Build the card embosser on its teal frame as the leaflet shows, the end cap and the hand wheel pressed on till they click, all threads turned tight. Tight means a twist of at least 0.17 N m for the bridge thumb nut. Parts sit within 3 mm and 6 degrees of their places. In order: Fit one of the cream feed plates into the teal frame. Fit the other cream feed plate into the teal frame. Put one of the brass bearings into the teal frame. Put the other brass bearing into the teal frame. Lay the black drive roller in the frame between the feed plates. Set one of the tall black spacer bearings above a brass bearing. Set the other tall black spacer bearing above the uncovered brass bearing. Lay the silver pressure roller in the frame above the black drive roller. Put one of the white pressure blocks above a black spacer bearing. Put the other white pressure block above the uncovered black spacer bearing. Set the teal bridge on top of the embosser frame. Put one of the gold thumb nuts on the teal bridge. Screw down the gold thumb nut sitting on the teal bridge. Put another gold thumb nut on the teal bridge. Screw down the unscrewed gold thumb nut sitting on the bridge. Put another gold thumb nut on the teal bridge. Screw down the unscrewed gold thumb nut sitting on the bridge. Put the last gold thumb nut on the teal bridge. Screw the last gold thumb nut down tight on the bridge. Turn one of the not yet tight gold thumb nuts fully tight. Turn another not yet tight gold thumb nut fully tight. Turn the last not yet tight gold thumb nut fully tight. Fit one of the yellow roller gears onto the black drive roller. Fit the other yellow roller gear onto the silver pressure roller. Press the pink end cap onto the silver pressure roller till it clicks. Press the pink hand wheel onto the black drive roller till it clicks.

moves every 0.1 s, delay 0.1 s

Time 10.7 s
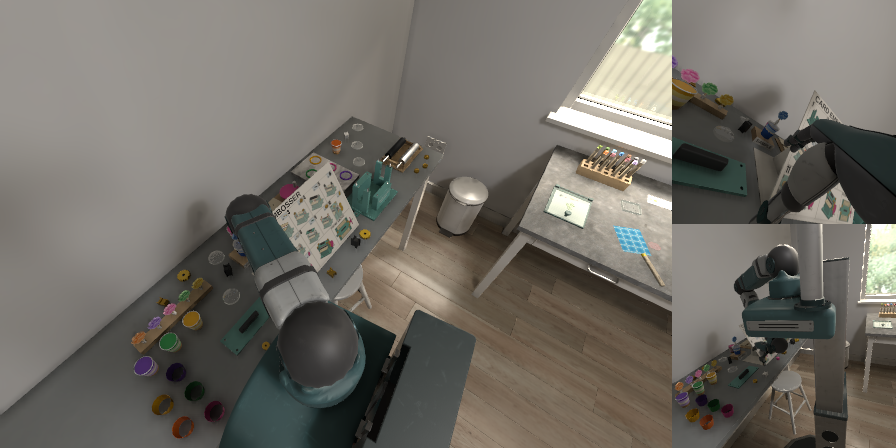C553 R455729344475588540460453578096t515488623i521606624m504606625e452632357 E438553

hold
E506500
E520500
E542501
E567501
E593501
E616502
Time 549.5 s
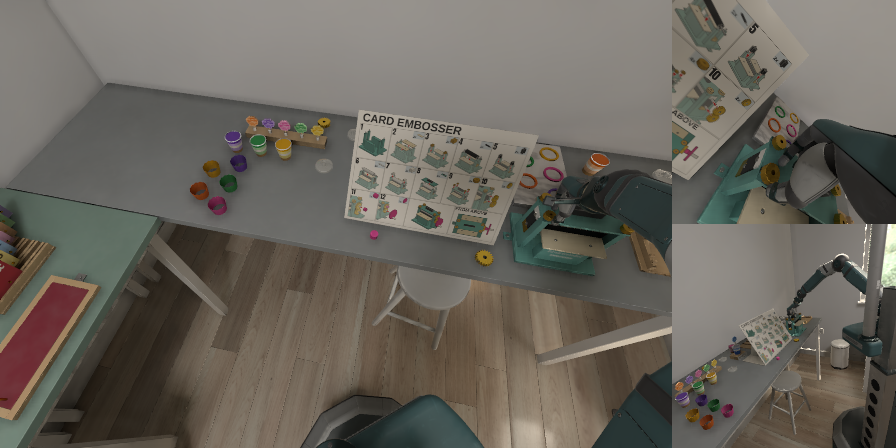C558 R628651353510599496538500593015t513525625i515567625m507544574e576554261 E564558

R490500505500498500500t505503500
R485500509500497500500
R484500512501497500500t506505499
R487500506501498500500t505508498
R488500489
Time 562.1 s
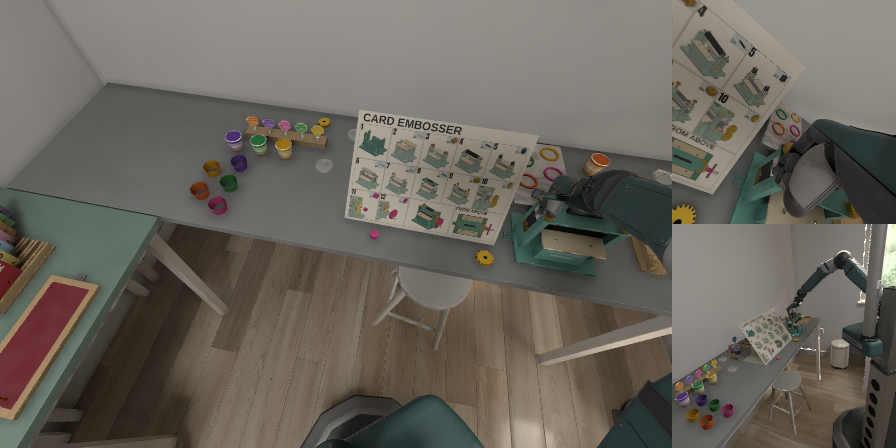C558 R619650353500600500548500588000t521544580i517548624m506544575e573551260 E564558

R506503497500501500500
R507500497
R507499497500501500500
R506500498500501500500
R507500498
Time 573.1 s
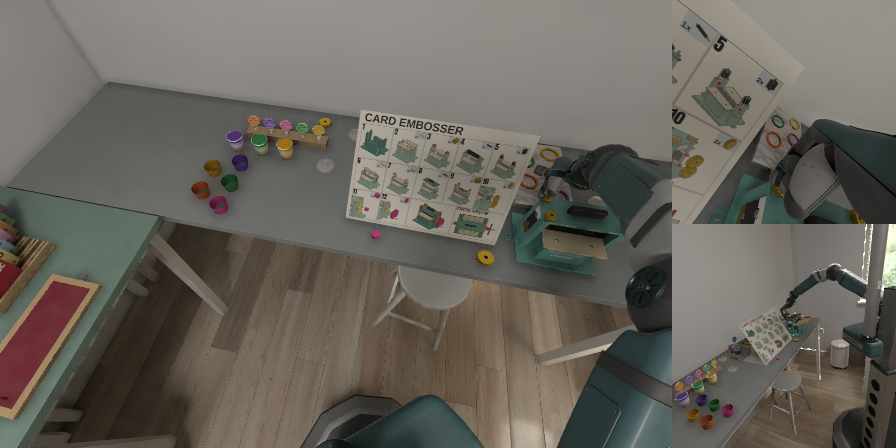C558 R628651370500600500548500588000t521542581i520535619m506544575e580565271 E564558

Ri492542509
R511497506i491543509
Ri491544509
R508497503i491545508
R505498499501500500500i491546508
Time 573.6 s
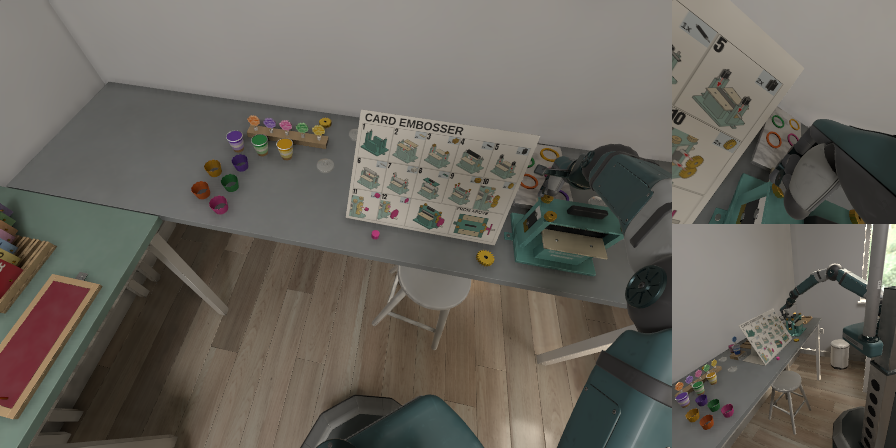C558 R628651370500600500548500588000t521543581i519537620m506544575e580565271 E564558

R503498498i492543508
R501499499500499500500i492543506
R498500500i492541504
R496500502500499500500
R493496501500499500500i500493499
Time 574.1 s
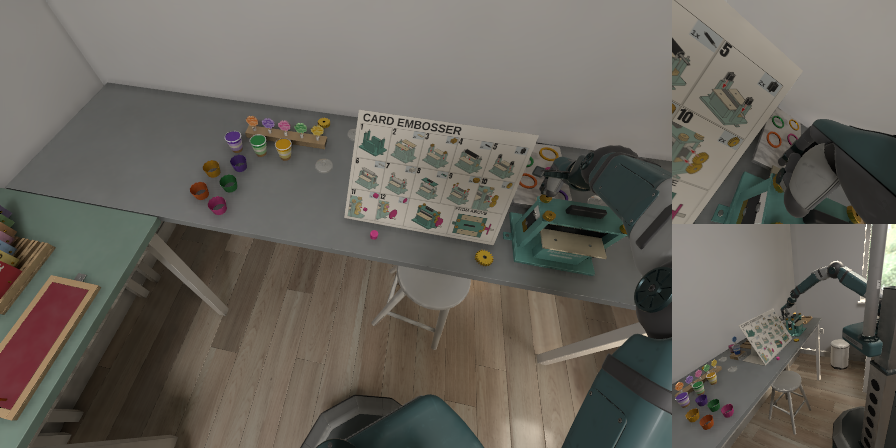C558 R625650368500600500547500588000t521544580i513575629m506544575e577562269 E564558

R492488501i503476497
R496484501500499500500i503476497
R500484501i502488497
R501489500i501495499
R500496499
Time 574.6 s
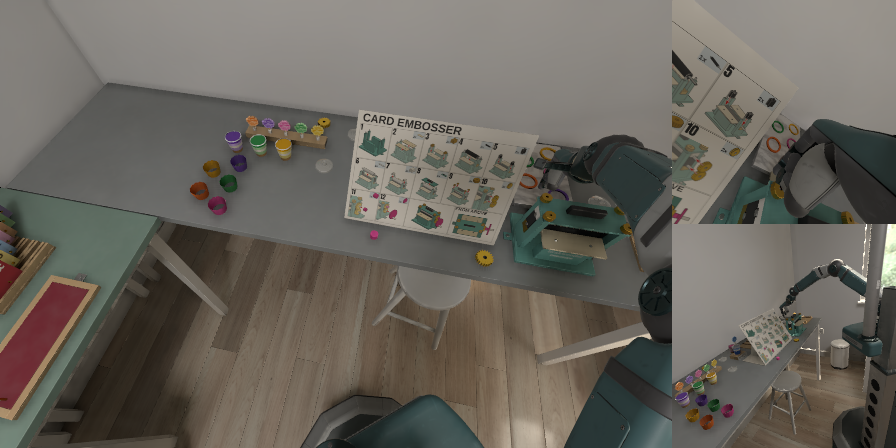C558 R623644368500600500546500589000t521544580i517549625m506544575e576560268 E564558

Ri500498500
Ri500499500
R501499499
R507491498500501500500
R517485498500503500500
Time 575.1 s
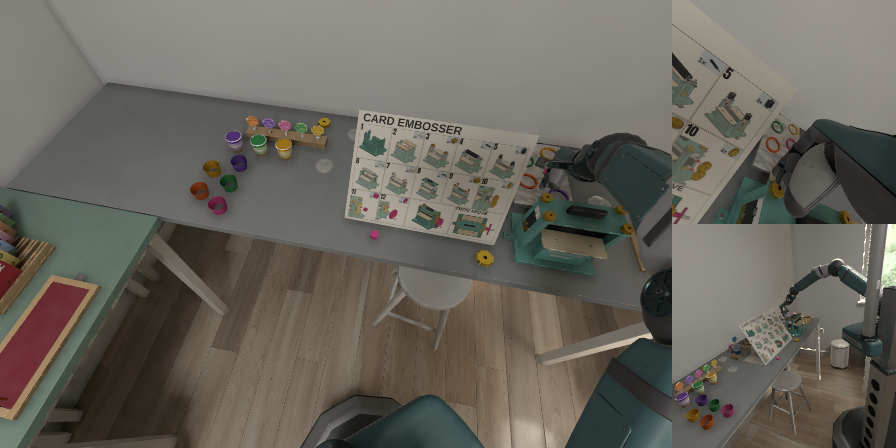C558 R624642368500600500546500589000t521544580i517548624m506544575e576559267 E564558

R530488496500505500500
R540496493500506500500
R545500491500506500500
R546499490500506500500
R546499488500507500500
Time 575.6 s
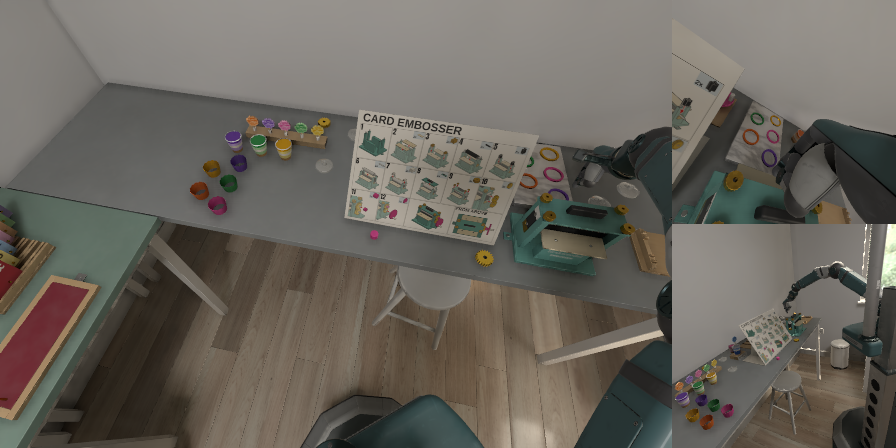C558 R641639365500600500554500584000t521544580i517548624m506544575e582563267 E564558

R545501487500507500500
R543504486500506499500
R538508487501505499500
R523516491
R509523496500501500500
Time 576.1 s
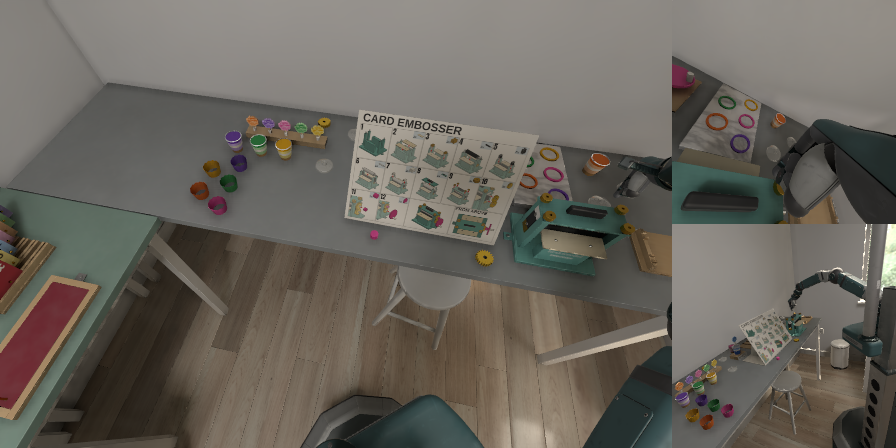C558 R663642359500600500563500578000t521544580i517548624m506544575e592572267 E564558

R502522499
R502518499
R504509497500501500500
R505503495
R505500495500501500500
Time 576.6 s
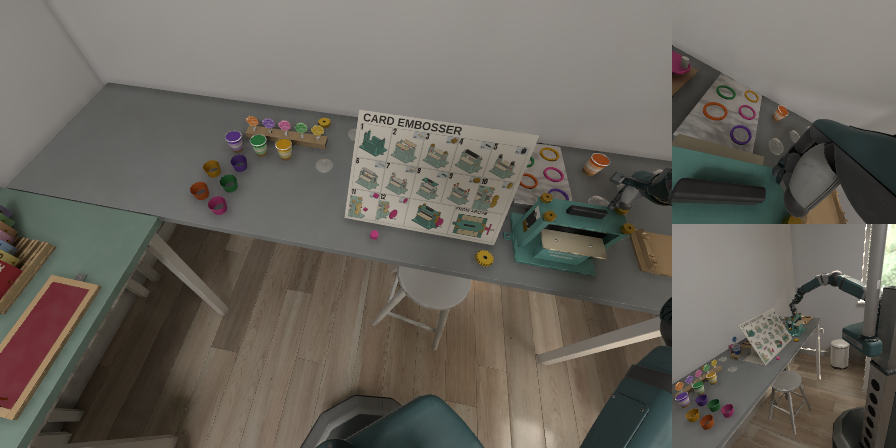C558 R665650358500600500564500577000t521544580i517548624m506544575e595576267 E564558

R506500496
R506500497500501500500
R508500497
R511500499i499502501
R513500502
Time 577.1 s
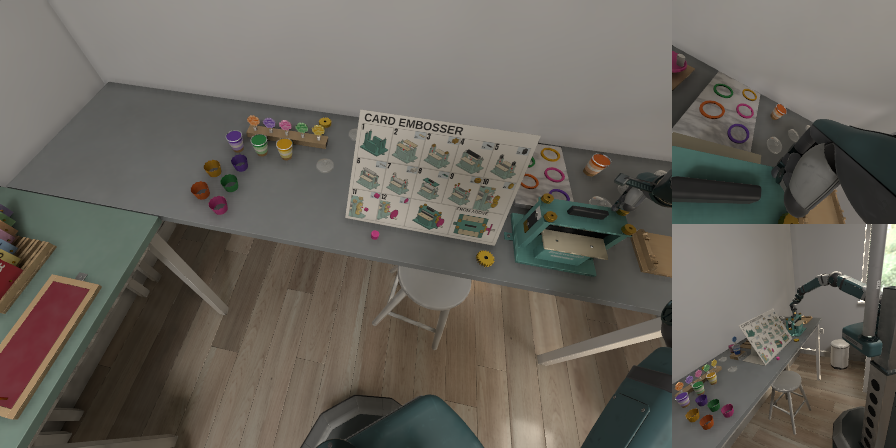C558 R667651357500600500565500576000t521544580i518544623m506544575e596577267 E564558

R514499504501501500500
R515498504i498510504
R515498504t500501500i497513505
R514497503i497516506
R512497501i496520507
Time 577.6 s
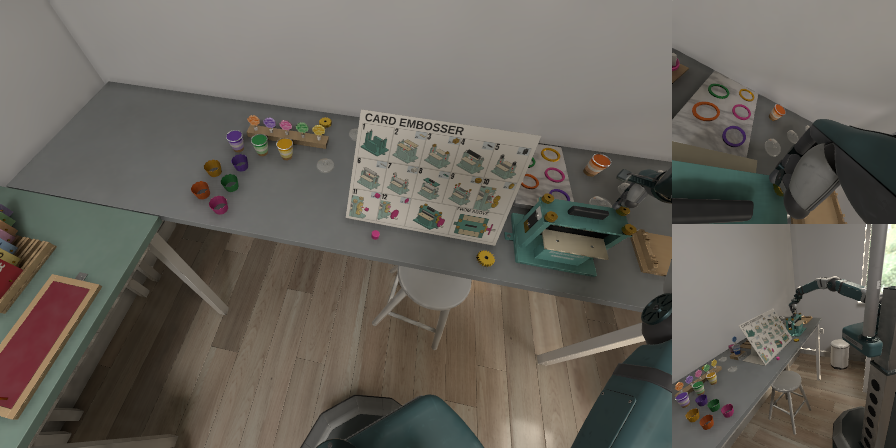C558 R670651360499600500565501576000t521543581i520535619m506544575e599584269 E564558

Ri496522508
R510496500i495524509
Ri495526509
Ri495528509
Ri495526509
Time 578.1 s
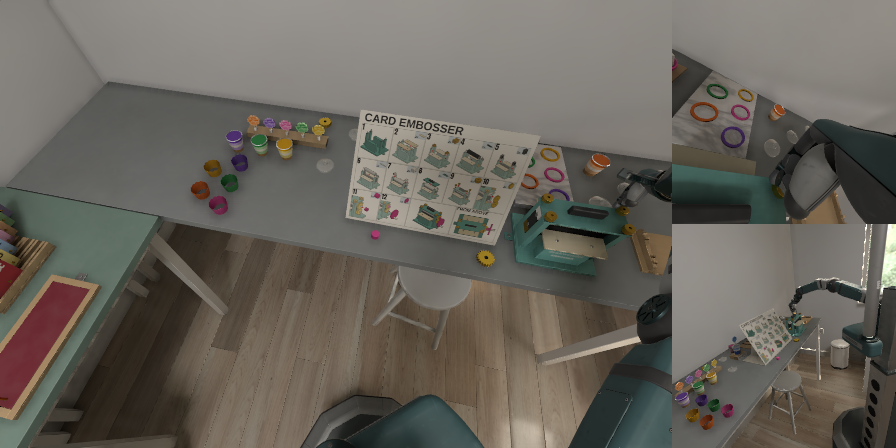C558 R671651361499600500565501576000t521543581i520534618m506544575e599586269 E564558

R509497499i494532510
R506497498i494533509
R503498496i494535509
R501498496i494535508
R500499498500499500500i494534507
